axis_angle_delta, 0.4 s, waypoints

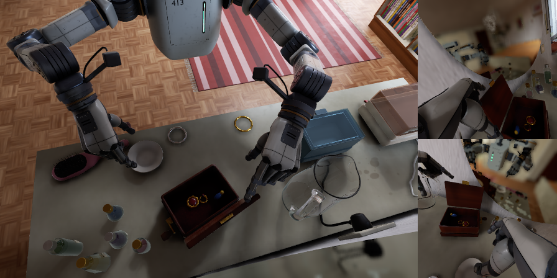R 488 -226 188, -1 37 -93, 100 -6 -3, 49, tips 15 3 124, 15 91 125, 6 43 74, -10 40 66, -22 39 60. L 628 13 215, 19 -48 -86, -83 39 -40, 72, tips 15 12 123, 15 -106 124, 6 -43 74, -10 -40 66, -21 -39 60. Camera 762 -130 682, -45 15 -88, 26 97 4

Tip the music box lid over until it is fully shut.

right position: 0.0 0.0 0.0; gripper: 4.9; thumb: 0.1 0.1 0.0; index: 0.1 0.0 0.0; middle: 0.0 0.0 0.0; ring: 0.0 0.0 0.0; little: 0.0 0.0 0.0
left position: 1.9 2.3 -2.8; rotation: -0.67 0.20 0.72 7.9; gripper: 7.1; thumb: 0.0 0.0 0.1; index: 0.0 0.0 0.0; middle: 0.0 0.0 0.0; little: 0.0 0.0 0.0
